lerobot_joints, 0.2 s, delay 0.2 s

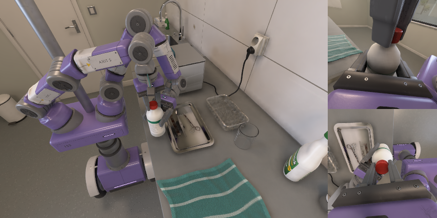R joints -64 70 15 31 -20 99 -115, 260 340 203, -1 0 -100, 13 -99 -1, 34. L joints 91 10 19 130 55 83 22, 272 329 131, 69 -70 -18, -72 -70 0, 72. Torso joints 196. Camera 696 304 598, -70 12 -70, 25 96 -8
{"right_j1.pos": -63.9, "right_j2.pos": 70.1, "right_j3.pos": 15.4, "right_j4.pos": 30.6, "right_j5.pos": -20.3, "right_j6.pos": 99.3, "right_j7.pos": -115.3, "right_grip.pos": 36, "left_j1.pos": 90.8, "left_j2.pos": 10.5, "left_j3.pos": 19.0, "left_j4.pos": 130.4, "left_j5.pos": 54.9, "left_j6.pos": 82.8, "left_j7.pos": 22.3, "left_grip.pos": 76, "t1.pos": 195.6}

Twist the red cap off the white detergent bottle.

{"right_j1.pos": -62.9, "right_j2.pos": 69.6, "right_j3.pos": 19.1, "right_j4.pos": 31.9, "right_j5.pos": -23.2, "right_j6.pos": 98.8, "right_j7.pos": -140.2, "right_grip.pos": 0, "left_j1.pos": 90.9, "left_j2.pos": 10.6, "left_j3.pos": 18.9, "left_j4.pos": 130.3, "left_j5.pos": 54.8, "left_j6.pos": 83.1, "left_j7.pos": 22.3, "left_grip.pos": 67, "t1.pos": 195.7}
